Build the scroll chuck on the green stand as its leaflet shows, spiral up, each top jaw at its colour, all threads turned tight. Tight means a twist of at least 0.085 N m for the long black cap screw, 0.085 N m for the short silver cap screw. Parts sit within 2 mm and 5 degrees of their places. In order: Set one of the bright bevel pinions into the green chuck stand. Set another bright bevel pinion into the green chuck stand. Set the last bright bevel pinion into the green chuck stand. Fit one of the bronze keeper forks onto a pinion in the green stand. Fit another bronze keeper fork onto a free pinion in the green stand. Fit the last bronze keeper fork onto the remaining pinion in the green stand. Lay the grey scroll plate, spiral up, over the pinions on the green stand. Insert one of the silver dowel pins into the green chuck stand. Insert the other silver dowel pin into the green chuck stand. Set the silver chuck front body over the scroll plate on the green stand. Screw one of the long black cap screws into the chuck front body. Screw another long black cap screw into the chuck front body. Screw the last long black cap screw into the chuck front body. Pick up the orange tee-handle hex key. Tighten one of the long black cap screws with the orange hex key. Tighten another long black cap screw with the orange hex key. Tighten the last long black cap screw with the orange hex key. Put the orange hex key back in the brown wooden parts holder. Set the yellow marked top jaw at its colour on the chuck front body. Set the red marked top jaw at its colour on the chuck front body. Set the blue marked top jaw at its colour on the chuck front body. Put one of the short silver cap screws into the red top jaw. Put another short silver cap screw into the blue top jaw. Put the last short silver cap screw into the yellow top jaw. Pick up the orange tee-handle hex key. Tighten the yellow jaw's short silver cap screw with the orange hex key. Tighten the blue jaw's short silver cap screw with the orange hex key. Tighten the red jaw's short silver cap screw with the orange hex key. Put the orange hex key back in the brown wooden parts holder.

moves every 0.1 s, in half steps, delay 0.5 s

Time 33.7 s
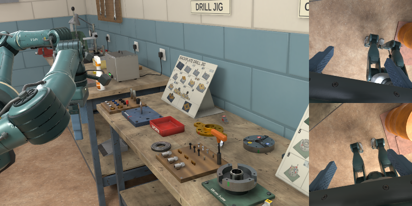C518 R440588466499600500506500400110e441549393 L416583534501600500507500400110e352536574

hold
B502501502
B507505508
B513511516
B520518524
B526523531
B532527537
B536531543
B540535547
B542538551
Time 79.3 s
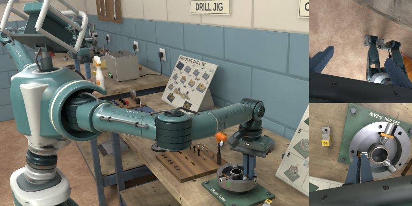C518 R560642480498600499421498561005e503579435 L411583624501600500556500417110e335536626

hold
R500488500
R498474504500498500500
R488456518500492500500
R473446538500484500500
R459442566500474500500
R444444586500466500500
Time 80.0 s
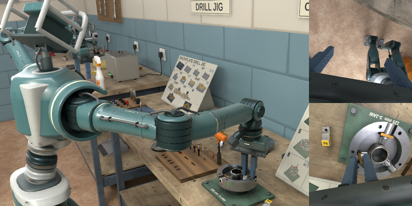C518 R560642480497600499421498561015e502579435 L411583624501600500556500417110e335536626

R436446597500462500500e518480529
R434450598500460500500e521474537
R434464601500460500500
R434482603500460500500
R435510602500460500500
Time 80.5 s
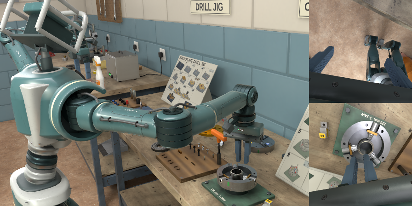C518 R554630490498600499413499549015e504576437 L411583624501600500556500417110e335536626

R437536601500460500500
R437554598501460502500
R439558597503462500500
R439560594502462499500
R439558594500462500500e517514586
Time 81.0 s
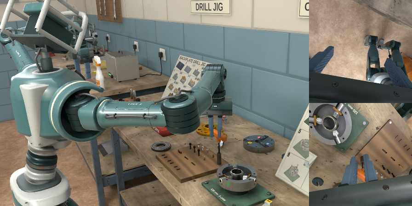C518 R537620516499600499401499515015e510572449 L411583624501600500556500417110e335536626

R445556588500466500500
R452556578502472499500
R468558552503480500500
R482556527501488502500
R496544508
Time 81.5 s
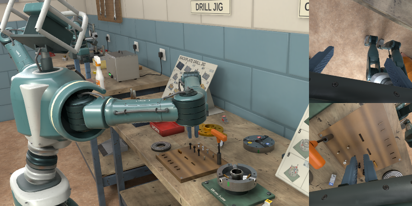C518 R521634541499600499402499480015e516576470 L411583624501600500556500417110e335536626

R500528503
R500512500
hold
hold
hold
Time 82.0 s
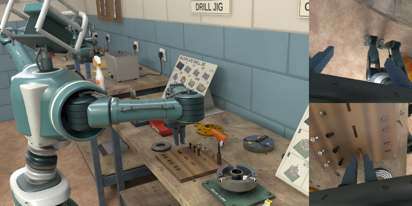C518 R512649556499600499408498461015e517583482 L411583624501600500556500417110e335536626

hold
R502506499502500499500
R503512500
R502514499
R500512500
R500508500
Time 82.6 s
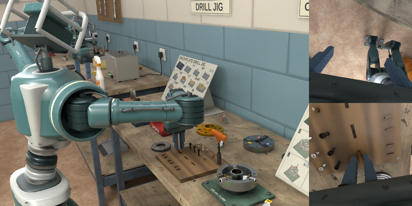C518 R511652556499600499408499461015e517583482 L411583624501600500556500417110e335536626

hold
hold
hold
R500500500500500500485
hold
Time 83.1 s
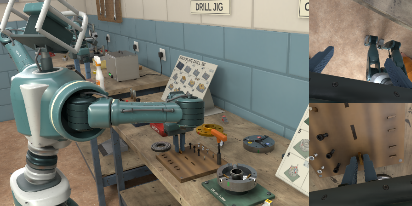C518 R512654556499600500408499461015e517585482 L411583624501600500556500417110e335536626

hold
hold
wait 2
R500488500
R500474500
R500452497500502500500
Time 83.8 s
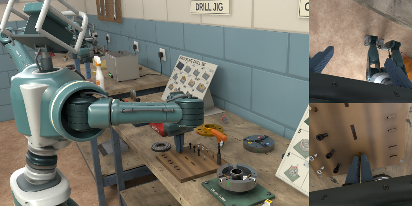C518 R512654556499600500408499461005e517585482 L411583624501600500556500417110e335536626

R504432492500506500500
R518420473500526500500
R535420449500550500500
R550430428500572500500
R558440415500584500500e489472422
R561446410498590501500e485476423
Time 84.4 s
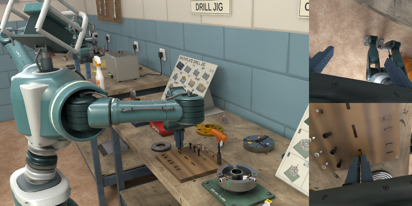C518 R512645555499600500407499463005e517581481 L411583624501600500556500417110e335536626

R561446410498590501500e480478423
R560448411498590501500e479486432
R564448411499590498500e477486436
R565462408499592498500e476490441
R565480408498594501500
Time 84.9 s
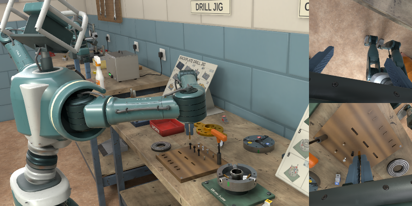C518 R525627537500600500403500525005e515573463 L411583624501600500556500417110e335536626

R562514412498590501500
R559546417498584501500
R551566430500570500500
R541566444500558500500
R526562464500538500500
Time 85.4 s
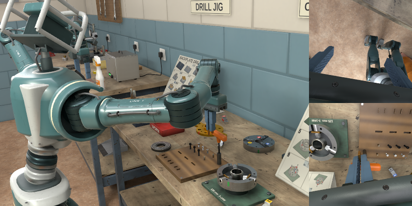C518 R541617513499600499453500588005e509570447 L411583624501600500556500417110e335536626

R513554481499520498500
R505540494
R502526499
hold
hold
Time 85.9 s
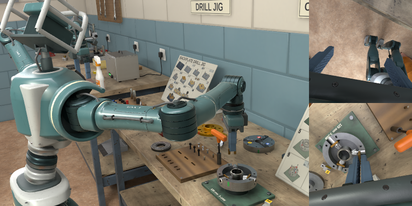C518 R553631496498600499510501600005e506576440 L411583624501600500556500417110e335536626

R498500501
hold
hold
R502502499
R503506500497500500500
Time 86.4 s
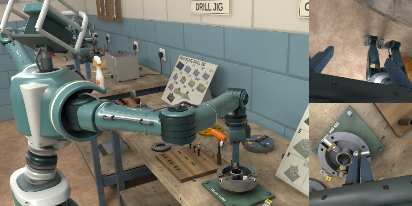C518 R554637496499600499512501599005e505577439 L411583624501600500556500417110e335536626

R501514502496500498500
R501520502
R500514500
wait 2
R500494500
R499484498
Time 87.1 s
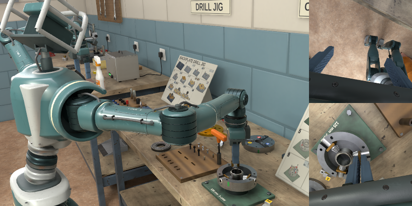C518 R554639496500600497512503599005e506578440 L411583624501600500556500417110e335536626

R500484500
hold
R500498500
hold
hold
hold
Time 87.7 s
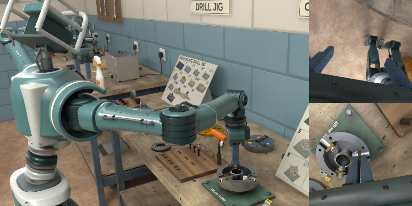C518 R554638496500600497512503599005e506578440 L411583624501600500556500417110e335536626

R500502500498502501500
R500506500496502501500
R500514500
R500518500
R502514499
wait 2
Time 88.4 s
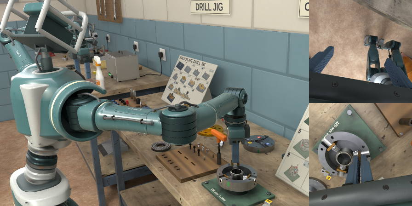C518 R554638496499600497513504599005e506578440 L411583624501600500556500417110e335536626

hold
R500504500
R500506500
R500508500
hold
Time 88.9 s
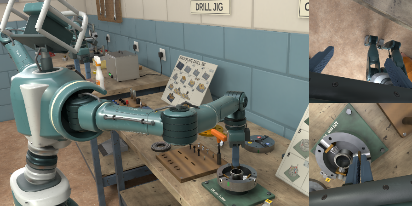C518 R554641495499600495513505599005e506578441 L411583624501600500556500417110e335536626

R500504500
hold
hold
hold
R500500500500500500510
hold
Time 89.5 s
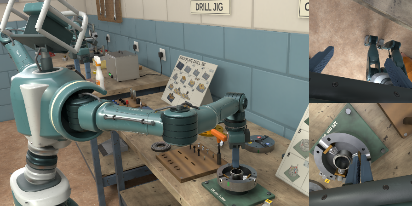C518 R554642496500600495513505599005e506579441 L411583624501600500556500417110e335536626

hold
hold
hold
hold
R500492500
R500486500
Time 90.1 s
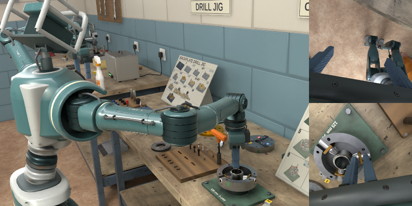C518 R554642496500600495513505599015e506579441 L411583624501600500556500417110e335536626

R500488500
hold
hold
hold
R500488500500500500540
R500474500500500500540e497484500
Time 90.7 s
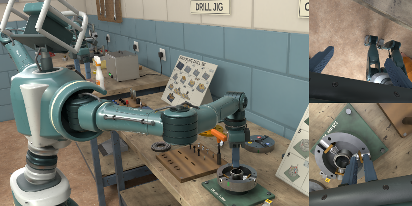C518 R554640496500600495513505599015e506578441 L411583624501600500556500417110e335536626

R498450501500500500540
R495430503500498500540
R486416518500494500540
R471418538500486500540
R450444567500476500540
R435478588500470500540
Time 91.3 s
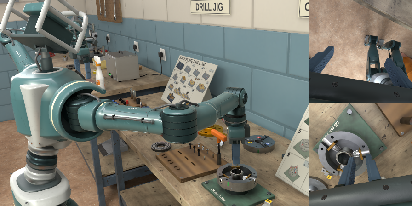C518 R554635496500600495513505599032e506576441 L411583624501600500556500417110e335536626

R429502597501466502538
R427510598501466502500
R427518598501466502500e523494557
R429526597503466500500e522498563
R431534596503466500500e521504568
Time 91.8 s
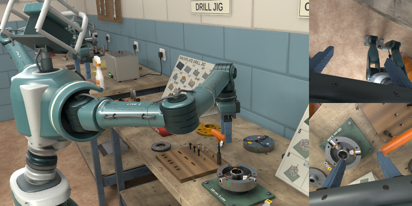C518 R544619508501600496498504600077e508571445 L411583624501600500556500417110e335536626

R431540593501466502500e520510577
R431540593501466502500e516508582
R431540593503468500500
R431538596503468500500
R432538595501468502500
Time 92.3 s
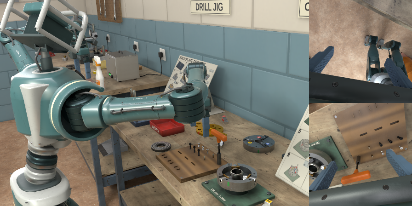C518 R526624534501600497467503595106e514571461 L411583624501600500556500417110e335536626

R432540595501466502500
R433540592503468500500
R438540583503470500500
R448544569500476500500
R468548545500484500500
